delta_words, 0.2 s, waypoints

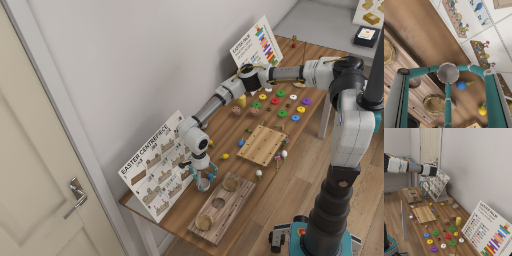R -85 1345 990, 0 100 0, 18 0 98, 54, tips 0 -33 199, 29 17 199, -29 17 199. Base. Camera 1388, -7 70 71, 100 10 0

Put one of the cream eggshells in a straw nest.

R up 26 near 22 close 15t500503499i494496499m506496499 B500500500
